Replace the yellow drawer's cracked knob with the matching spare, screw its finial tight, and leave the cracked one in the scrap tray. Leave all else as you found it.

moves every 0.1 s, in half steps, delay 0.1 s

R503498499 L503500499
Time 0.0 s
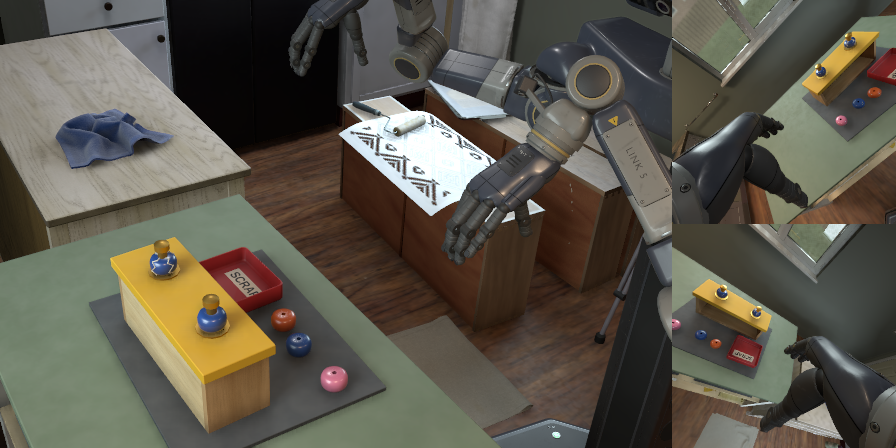C533 R502643590500600500408500460096t515488623i521606624m504606625r487607622l472604602e545655640 L556658480500600500592500540096t515512623i521394624m504394625r487393622l472396602e614652437

B502497502
B508490508
B516481517
B524473524
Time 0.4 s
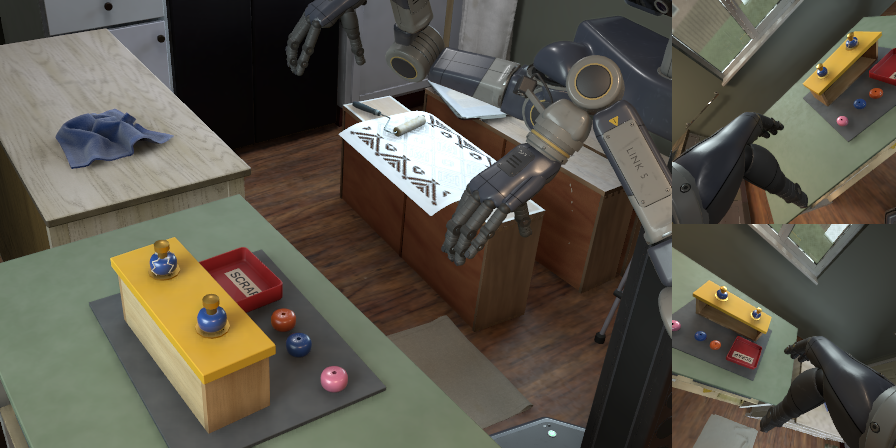C533 R500642589500600500409500458096t515488623i521606624m504606625r487607622l472604602e542655640 L556658480500600500591500542096t515512623i521394624m504394625r487393622l472396602e613653438

L491500506 B531465530
B536459535
B540456539
B542455541
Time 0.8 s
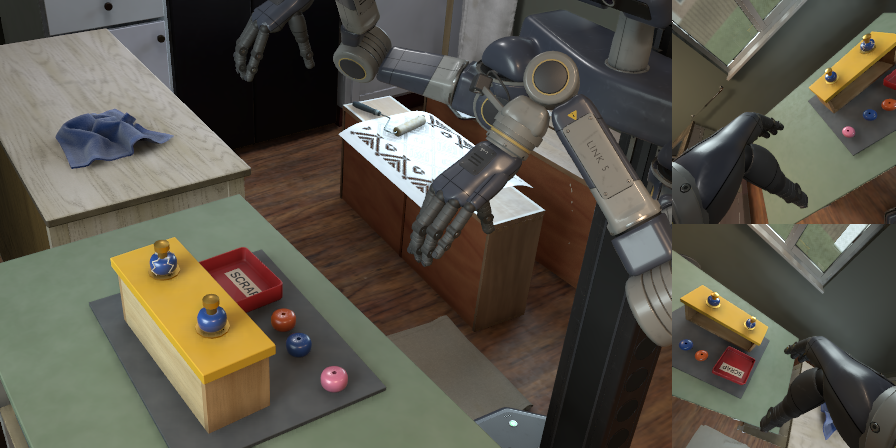C533 R476643583500600500414500450096t515488623i521606624m504606625r487607622l472604602e517655638 L542658480500600500586500550096t515512623i521394624m504394625r487393622l472396602e606653443

B541454541
B539456539
B536460536
B532465532
